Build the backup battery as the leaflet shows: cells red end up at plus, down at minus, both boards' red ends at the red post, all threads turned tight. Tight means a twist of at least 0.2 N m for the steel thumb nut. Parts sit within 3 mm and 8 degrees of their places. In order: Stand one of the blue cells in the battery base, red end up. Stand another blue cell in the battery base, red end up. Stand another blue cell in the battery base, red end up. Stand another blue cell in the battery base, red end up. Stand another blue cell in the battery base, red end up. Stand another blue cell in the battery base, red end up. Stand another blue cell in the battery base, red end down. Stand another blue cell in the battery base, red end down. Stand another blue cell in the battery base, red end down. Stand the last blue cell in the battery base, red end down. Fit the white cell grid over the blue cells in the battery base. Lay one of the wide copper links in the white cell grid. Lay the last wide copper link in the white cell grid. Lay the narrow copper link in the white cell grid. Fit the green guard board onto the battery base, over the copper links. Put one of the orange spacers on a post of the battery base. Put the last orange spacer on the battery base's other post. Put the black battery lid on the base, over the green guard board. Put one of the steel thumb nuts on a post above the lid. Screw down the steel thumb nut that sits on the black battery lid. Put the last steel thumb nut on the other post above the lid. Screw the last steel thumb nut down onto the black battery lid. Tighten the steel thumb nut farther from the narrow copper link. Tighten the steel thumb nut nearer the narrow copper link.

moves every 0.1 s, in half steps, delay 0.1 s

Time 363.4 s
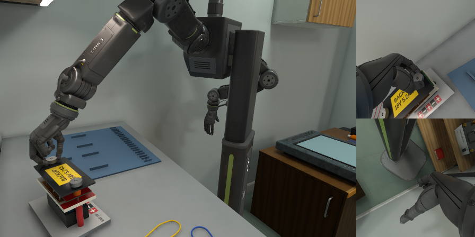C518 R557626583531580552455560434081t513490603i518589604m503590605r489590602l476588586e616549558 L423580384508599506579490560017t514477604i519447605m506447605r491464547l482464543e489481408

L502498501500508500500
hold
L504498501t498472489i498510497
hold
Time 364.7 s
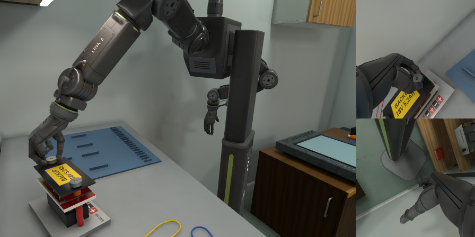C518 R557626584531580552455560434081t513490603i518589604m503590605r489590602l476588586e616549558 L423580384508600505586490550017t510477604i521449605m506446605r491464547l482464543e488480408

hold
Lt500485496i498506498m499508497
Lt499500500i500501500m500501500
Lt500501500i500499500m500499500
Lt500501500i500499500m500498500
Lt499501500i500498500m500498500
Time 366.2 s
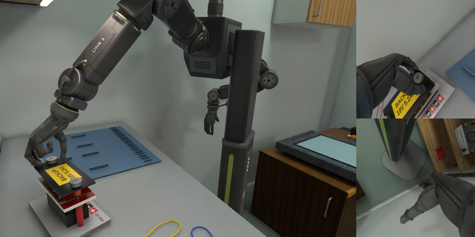C518 R557626583531580552455560434081t513490603i518589604m503590605r489590602l476588586e616549558 L423580384509600505586490550041t512486604i519431604m505433605r491465553l482467547e488480408

Li500502501r500500501l500500501
Li501503501
L500500503500494500500i501504501m500500501
L502500504497484503500i501505500r500501501
L503500505495472506500i500505500m500501500
L503500505493466508500i500504500
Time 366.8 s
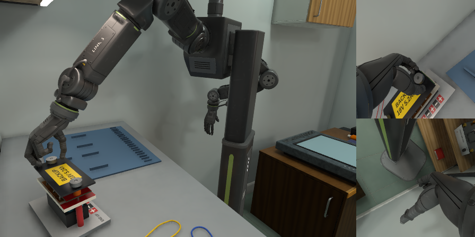C518 R557626583531580552455560434081t513490603i518589604m503590605r489590602l476588586e616549558 L423579384508600505586491551040t512486604i520432606m505433605r491466555l482467550e489480408

L502498504492462509500i500501500m500502500
L500496503491462511500
L500496503492450509500
L497496503495428506500m500501500
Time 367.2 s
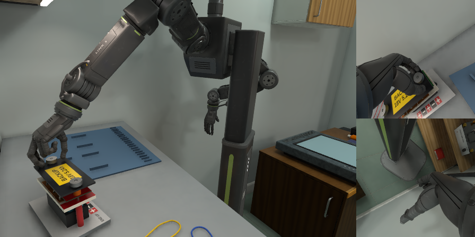C518 R557626583531580552455560434081t513490603i518589604m503590605r489590602l476588586e616549558 L423580384503600502573496568037t512486604i520437605m505435605r492467556l482467550e493483406

L499498504497406503500
L497498503497394500500
L500498503498388499500
L500500503498388499500
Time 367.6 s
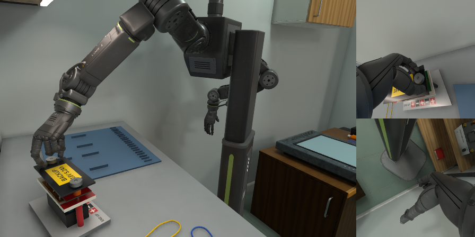C518 R557626583531580552455560434081t513490603i518589604m503590605r489590602l476588586e616549558 L423579384499600501543500590037t512486604i520436605m505436605r492467556l482467550e490487406

L502500504500406497500
L500500506500440497500
hold
L502498504500490500500
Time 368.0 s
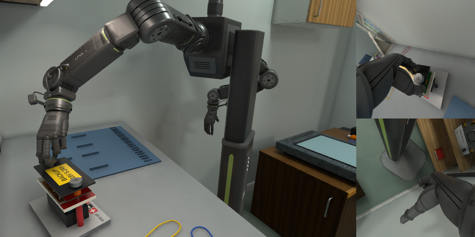C518 R557626583531580552455560434081t513490603i518589604m503590605r489590602l476588586e616549558 L423579384500600500487500599037t512486604i520436605m505436605r492467556l482467550e483494407

hold
L502498501
L502498501502500501500t500497500i500503500m500503500
L500502500511500502500t500495500i500505500m500505500
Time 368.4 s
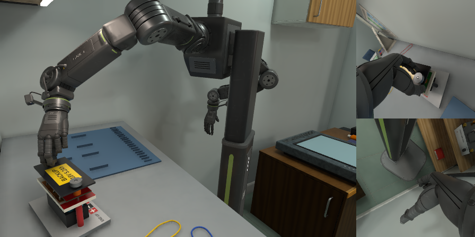C518 R557626583531580552455560434081t513490603i518589604m503590605r489590602l476588586e616549558 L423579384500600500479500598037t512486604i520436605m505436605r492467556l482467550e482494407

L503504497520500504500i500505500m500505500
L503504497520500504500t500496500i500505500m500505500
Lt500496500i500505500m500505500
Lt500496500i500505500m500505500
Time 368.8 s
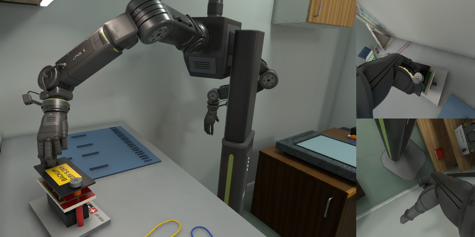C518 R557626583531580552455560434081t513490603i518589604m503590605r489590602l476588586e616549558 L423580384499600506479493598028t513482604i520441605m505441605r492467556l482467550e483494407

Lt500496500i500506500m500505500
Lt500501500i500506500m500505500
Li500501500m500505500
L499502504t501493499i499504499m500503499
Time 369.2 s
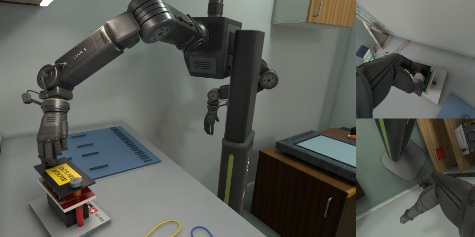C518 R557626583531580552455560434081t513490603i518589604m503590605r489590602l476588586e616549558 L423580384498599510479490597021t513479605i520446606m505447606r492467556l482467550e484493407

L499502504500502500500t502480494i499508497m500507496r500500498l500500499
L498502506500514500500t503471490i498514495m499512494l501500498
L499502504500528500500t503471488i498515494m499513493r500500497
L499500504500538500500t504471489i497516494m499514493l501499498
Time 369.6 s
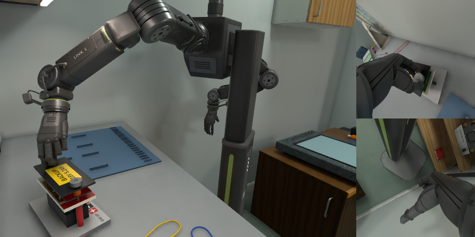C518 R557626583531580552455560434081t513490603i518589604m503590605r489590602l476588586e616549558 L423580384498599510483490598017t512477604i520447605m504448605r492467554l482467548e484493407

L497500503500542500500r500500498l501500498
L497500503500544500500m501512494r500500498l500500498
L499500504500542500500t501472488r500500498l500500498
L499500504500532500500
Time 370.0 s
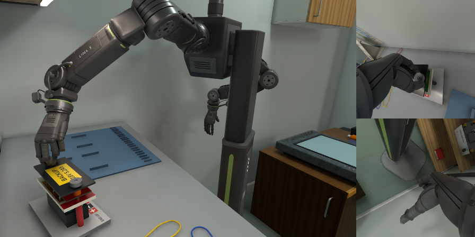C518 R557626583531580552455560434081t513490603i518589604m503590605r489590602l476588586e616549558 L423580384500600510505490599016t515477605i519446605m504450604r492467552l482467546e486491406

Lt498471488i499518493m500511495r500500498l500500498
hold
hold
Lt495472488m499509495r500499498l500499499
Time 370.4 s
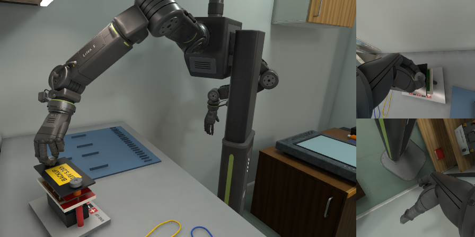C518 R557626583531580552455560434081t513490603i518589604m503590605r489590602l476588586e616549558 L424580384501600510515490598016t517477604i520446605m505451604r492467550l482467544e488489406

Li497517494
L495500506501508498500
L495500506501522498500
L496500505500526500500
hold
L496500505500512500500t495472488i499517494m501509496r500499499l500499499
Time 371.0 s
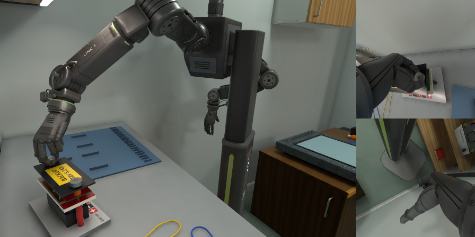C518 R557626583531580552455560434081t513490603i518589604m503590605r489590602l476588586e616549558 L424580384503599510521490597016t516477604i519445606m504451604r492466548l482466543e489489406

hold
hold
Lt493472488r500499500
Lt496479492i499513496m500506497
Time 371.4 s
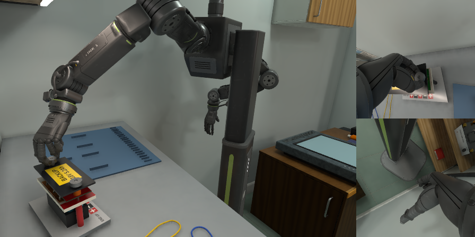C518 R557626583531580552455560434081t513490603i518589604m503590605r489590602l476588586e616549558 L424580384503600509527490596016t516477604i519445606m505451605r492465547l482465542e489488406

Lt498492498i500505499m500502499
Lt500501500i500499500m500499500r500501500
Lt500501500m500499500
Lt500502500i500498500m500498500
Lt500502500i500497500m500498500
Lt499505500i500494500m500492500r500500501l500500501
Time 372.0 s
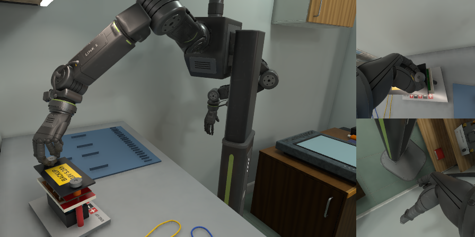C518 R557626583531580552455560434081t513490603i518589604m503590605r489590602l476588586e616549558 L424580384503600509528490596021t516479605i519443606m505448605r492465547l482465542e489488406

Lt498507500i501489500m500486500r500500503l500501503
Lt497505500i501489500m501485500r500501503l501503504
Li501490500m501492500r500501506l500501503
Li501492499m500499500
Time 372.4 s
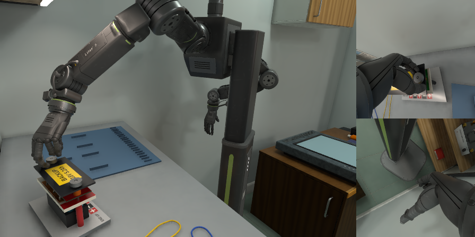C518 R557626584531580552455560434081t513490603i518589604m503590605r489590602l476588586e616549558 L423580384503600509528490595037t514485605i519436605m505434605r492466550l482467546e489488406

Ll500500501
Li501496500m500503500r500500502l500500501
Ll500500501
Li501500501l500500501
Li500501501l501501503
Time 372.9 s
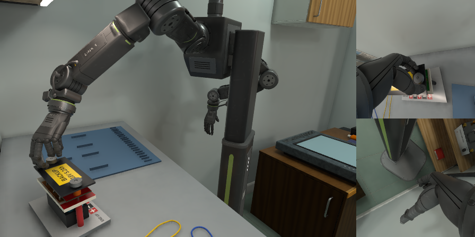C518 R557626583531580552455560434081t513490603i518589604m503590605r489590602l476588586e616549558 L423580384503600509528490595040t513486605i520431605m505436605r492467555l482467547e489488406

L499502502500498500500i500502500
L499500502496492502500i500503500
L499500504490486502500i500503500m500499500
L500498506485480503500i500504500
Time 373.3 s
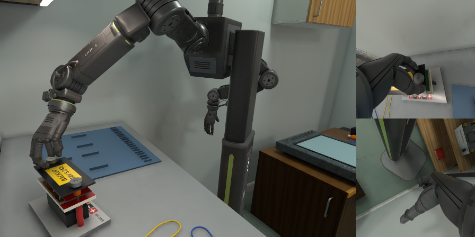C518 R557626583531580552455560434081t513490603i518589604m503590605r489590602l476588586e616549558 L423580384502600508526491596039t513486605i521432605m505436605r492467555l482468550e489488406

L500496506483480504500i499503500
L500496506487484502500i499502500
L500496503
hold
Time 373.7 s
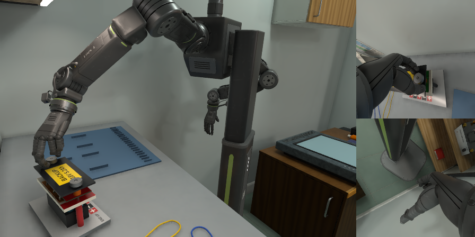C518 R557626583531580552455560434081t513490603i518589604m503590605r489590602l476588586e616549558 L423579384500600501517499598037t513486605i520435605m505436605r492467555l482468550e487489406

hold
hold
L500502500511500499500t500497500i500502500m500503500
L501504498521500497500t500495500i500505500m500505500
L501504498521500497500
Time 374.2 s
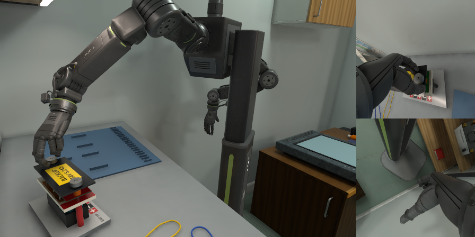C518 R557626583531580552455560434081t513490603i518589604m503590605r489590602l476588586e616549558 L423579384501600501516499599037t513485605i520436605m505436605r492467555l482468550e487490406

Lt500495500i500505500m500505500
Lt499495500i500505500m500505500
Lm500505500
Lt500495500i500505500m500505500
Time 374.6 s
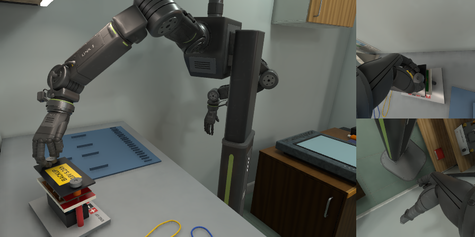C518 R557626583531580552455560434081t513490603i518589604m503590605r489590602l476588586e616549558 L423580384501599510516490598025t513479605i520441605m505442605r492467555l482468550e488489406

Lt500500499i500505500m500503500
Li500505500m500499500
L500502503500498500500t500493499i500502500m500503499
L502502504500488500500t502481495i499507498m500508497r500499499l500499499
L502502504500474500500t503471490i498512496m499513495r500500497l500500498
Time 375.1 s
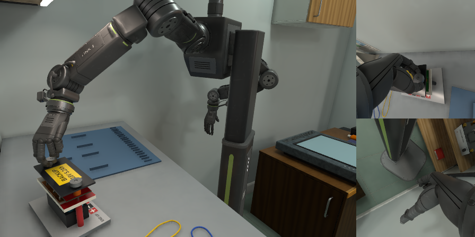C518 R557626583531580552455560434081t513490603i518589604m503590605r489590602l476588586e616549558 L423580384501599510515490598021t513479604i520445606m505444605r492467555l482468550e488489406

L500502503500462500500t503469487i498514494m499514493l501500498
L500502503500458500500i498515494m499515493l501500498
L502502501500456500500t505471488m500514494r500500498l501500498
L503500503500458500500i497513495r500500498l500500498
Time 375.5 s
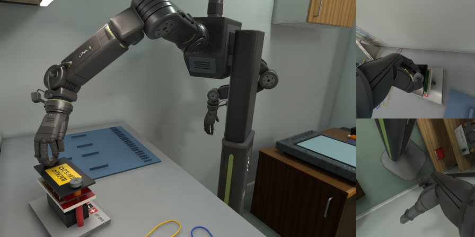C518 R557626584531580552455560434081t513490603i518589604m503590605r489590602l476588586e616549558 L423580384500599510502490599017t511476604i520446605m505446605r492466553l483467548e486491406

L503500503500470500500t508471487r500500498l500500498
hold
Lt509471487r499500498l500500498
hold
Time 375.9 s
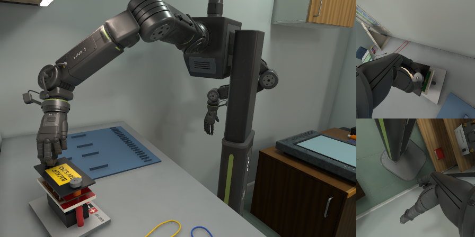C518 R557626583531580552455560434081t513490603i518589604m503590605r489590602l476588586e616549558 L423580384497599510481489598016t509475604i520446605m506446605r492467550l483467546e484493407

hold
L499500502501514498500t510471487i498514495r500499499l500499499
L499500502501530498500
L499500502500544500500
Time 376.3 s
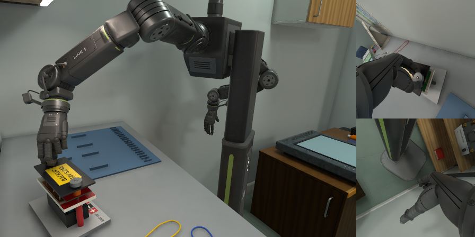C518 R557626584531580552455560434081t513490603i518589604m503590605r489590602l476588586e616549558 L423580384497599510481490598016t510475604i520446605m506446605r492467549l482467544e484493407

L499500502500552500500e524488494
L497500503500554500500i497515495r500499499l500499499
L496500502500550500500
L497500503500536500500
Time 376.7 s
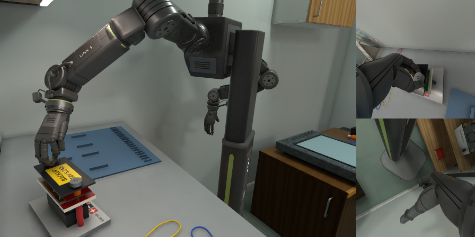C518 R557626583531580552455560434081t513490603i518589604m503590605r489590602l476588586e616549558 L424580384501599511507489599017t515476605i521445605m506448605r492466548l482466544e487491406

hold
Lt501471487m499511495r500499499
hold
Lt499471487
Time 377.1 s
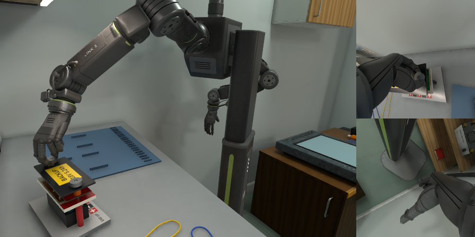C518 R557626583531580552455560434081t513490603i518589604m503590605r489590602l476588586e616549558 L424580384503599510522489597016t518475604i521445605m505449604r492465547l482465543e489489406

hold
L496500502500506500500
L496500502500518500500t499471487
L496500502500528500500
L496500502500534500500t498471487m501510495
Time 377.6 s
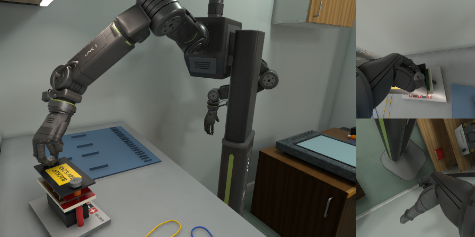C518 R557626583531580552455560434081t513490603i518589604m503590605r489590602l476588586e616549558 L424580384503599510527490596016t517475604i520445605m504449604r492464547l482465543e489489406

L496500502500536500500
L495500503500538500500t496471488
L495500503500532500500
L493500505500522500500t493471487m500508496
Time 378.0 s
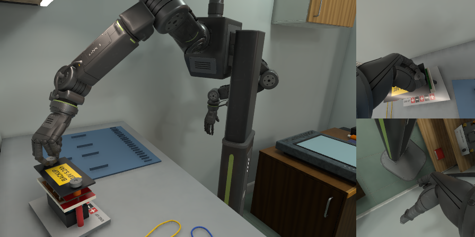C518 R557626583531580552455560434081t513490603i518589604m503590605r489590602l476588586e616549558 L424580384505599509545490589015t520475604i520445605m505450604r492464547l482465543e491487406

hold
L496500505t491471487
hold
Lt493471487i498513495m500512495
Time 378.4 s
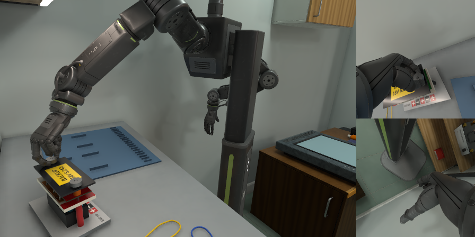C518 R557626583531580552455560434081t513490603i518589604m503590605r489590602l476588586e616549558 L423580384506599509551490586016t517475604i520446605m505447605r492464547l482465543e491487406

L500500503500502500500
L500500503500514500500
L500500503500524500500
L502500501500524500500
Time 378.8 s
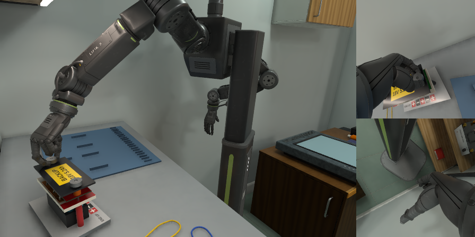C518 R557626583531580552455560434081t513490603i518589604m503590605r489590602l476588586e616549558 L423580384506599509552490585016t515475604i520446605m505446605r492464547l482465543e492487406

hold
Lt494472487
hold
hold
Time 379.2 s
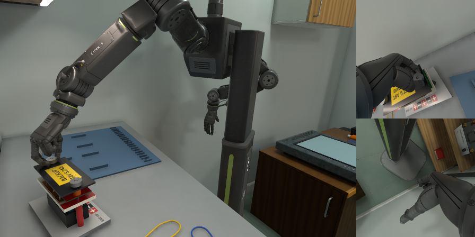C518 R557626584531580552455560434081t513490603i518589604m503590605r489590602l476588586e616549558 L423580384507599508560490579016t515475604i520446605m505446605r492464547l482465543e492486406

L500500500502508501500
L502500501502518501500
L502500501500524500500
L502500501500526500500
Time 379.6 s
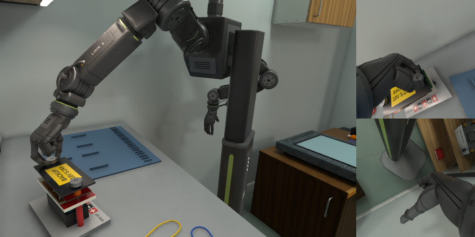C518 R557626584531580552455560434081t513490603i518589604m503590605r489590602l476588586e616549558 L423580384507599508564490576016t514475604i520446605m505446605r492464547l482465543e493486406

L500500500500520500500t493471487
hold
hold
hold
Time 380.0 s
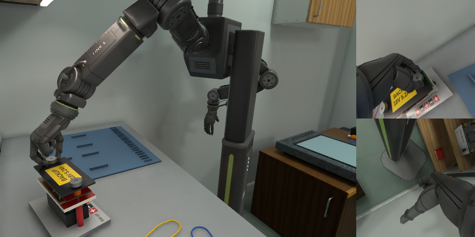C518 R557626584531580552455560434081t513490603i518589604m503590605r489590602l476588586e616549558 L423580384508599507572490569016t513476604i520447605m505446605r492464547l482465543e493485406

hold
L503500500500514500500
L502500501500526500500
L502500501500536500500
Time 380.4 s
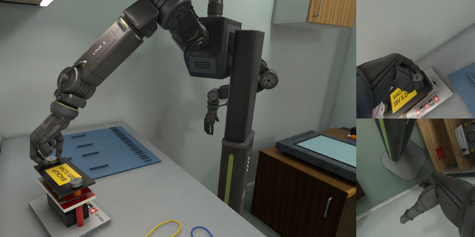C518 R557626584531580552455560434081t513490603i518589604m503590605r489590602l476588586e616549558 L423580384508599507573490568016t513476604i520447605m505446605r492464547l482465543e493485406

L500500500500538500500
L501500498500528500500
hold
hold
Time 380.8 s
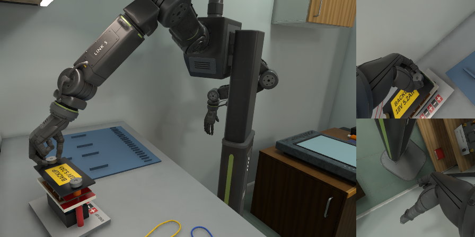C518 R557626584531580552455560434081t513490603i518589604m503590605r489590602l476588586e616549558 L423580384509599505584490553016t513476604i520447605m505446605r492464547l482465543e493483406

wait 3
Lt496485495i499506498m500507497
Lt500499500i500501500m500501500
Lt500501500i500499500m500499500
L502500501t499501500i500498500m500498500
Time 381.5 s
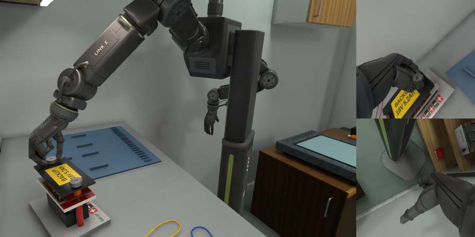C518 R557626584531580552455560434081t513490603i518589604m503590605r489590602l476588586e616549558 L423580384509599505585490552017t513476605i520447605m505446605r492464547l482465543e492483406

Lt498501499i500498500m500497500
Lt498502499i500497500m500497500
Lt499509499i500490500m500490500r500500502l500500502
Li500487500m501489500r500501503l500501503
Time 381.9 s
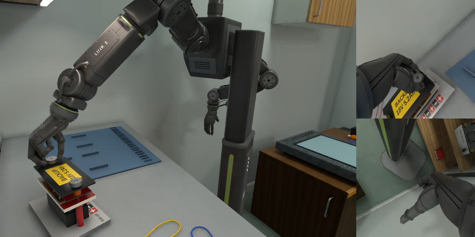C518 R557626583531580552455560434081t513490603i518589604m503590605r489590602l476588586e616549558 L423580384509599505585490551023t513479604i520444605m505443605r492464547l482465543e493483406

Lt500505500i499487500m501489500r500502506l500502505
Li499490500m501492500r500500504
Lr500501503l500500503
Li500496501m500497501r500500502l501500501
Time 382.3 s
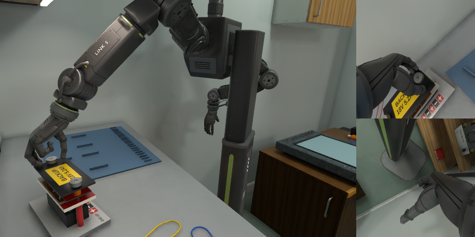C518 R557626583531580552455560434081t513490603i518589604m503590605r489590602l476588586e616549558 L423580384509599505585490551041t512486604i519432604m505433604r492466552l482467547e493483406

Lm500499501l501500501
Li501499501m500500501r500500502l500500501
L500502503499494502500m500501501l500500501
L500502503497484503500i501500500m500502501r500500502l500500501
L502502504495474506500m500502501
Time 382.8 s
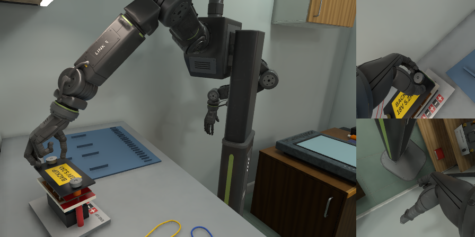C518 R557626583531580552455560434081t513490603i518589604m503590605r489590602l476588586e616549558 L423579384508600505585490552042t512486604i519431605m506431605r492466554l482467549e493483406

L502500504493466508500i500501500m500503500
L502500504492464509500i500503500
L502498504491462511500i500505500m499503500
L500496503492450509500
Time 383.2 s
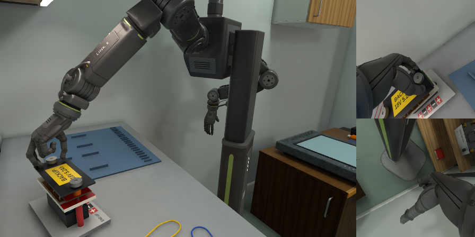C518 R557626583531580552455560434081t513490603i518589604m503590605r489590602l476588586e616549558 L423580384504600503576495565041t512486604i520431605m506434605r492466556l482467550e495485405

L499496504495428506500i500503500
L499498504497408503500
L497498503500396500500
L499498502498390499500
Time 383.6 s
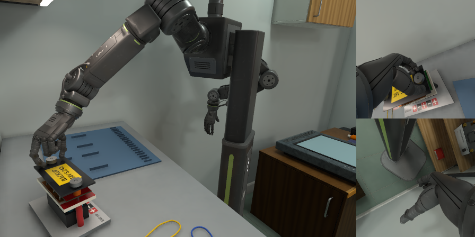C518 R557626583531580552455560434081t513490603i518589604m503590605r489590602l476588586e616549558 L423579384500600501549500587038t512486604i520436605m505436606r492466556l482467550e494488405

L500498503498388499500
L500500506498406499500
L500500506500440497500
hold
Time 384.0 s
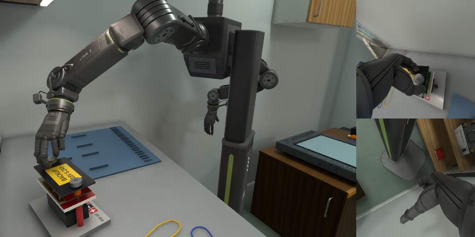C518 R557626583531580552455560434081t513490603i518589604m503590605r489590602l476588586e616549558 L423579384499600500498500600038t512486604i520436605m505436606r492466556l482467550e485494406

hold
hold
hold
L503500500510500503500t500498500i500503500m500503500
